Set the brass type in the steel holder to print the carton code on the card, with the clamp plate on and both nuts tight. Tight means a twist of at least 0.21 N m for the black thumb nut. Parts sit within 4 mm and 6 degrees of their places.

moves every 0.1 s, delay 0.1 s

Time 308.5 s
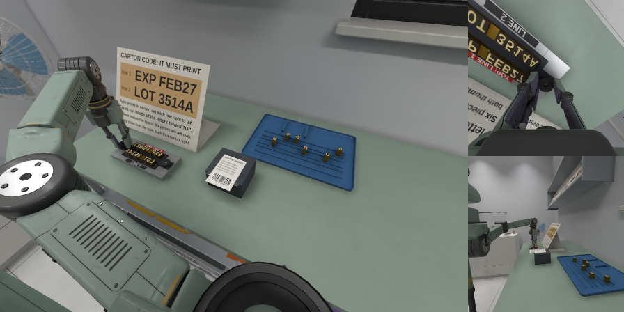C547 R400613374500600500400500491027e428563289 E521546

R501500502501563500500
R501500502501563500500
R501500502500564500500
R501500502500564500500
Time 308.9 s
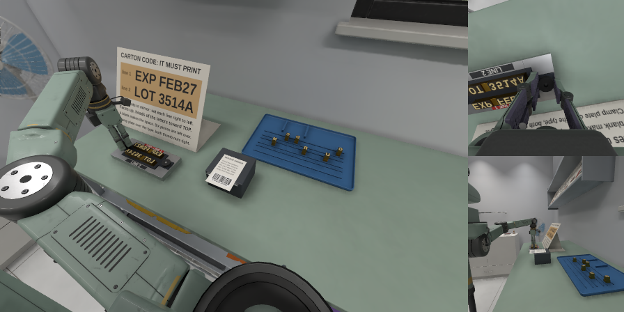C547 R400613374500600500431500572027e427563289 E521546

R501500502500563500500
R502500502500564500500
R502500501500562500500
R502500501500561500500
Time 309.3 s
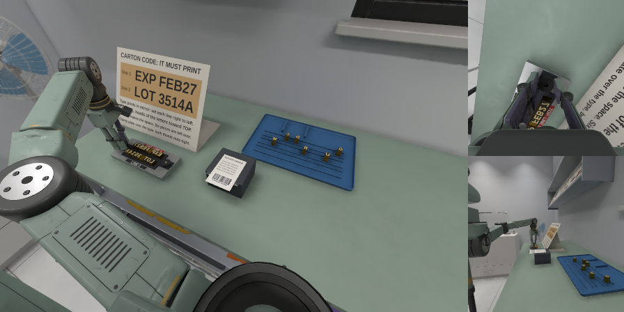C547 R400613374499600500514500599027e427564289 E521546

R502500501500552500500
R502500501500540500500
R501500501500524499500
hold
